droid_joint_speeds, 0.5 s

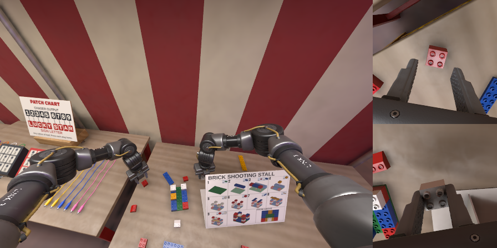R joints 72 17 -107 83 -65 -15 -31, 497 -145 95, 0 0 -100, 12 -99 0, 30. L joints 67 25 -100 74 -65 -14 -8, 527 227 73, 0 0 -100, 57 -82 0, 46. Torso joints 899. Base. Head -6 40. Camera 135 -8 825, 76 -8 -65, -10 -99 0

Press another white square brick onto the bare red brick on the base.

[-0.12, -0.40, 0.08, 0.05, -0.20, -0.18, 0.62, 1.00, 0.00, 0.00, 0.00, 0.00, 0.00, 0.00, 0.00, 0.58, 0.000, 0.000, 0.000, 0.000, 0.00, 0.00]
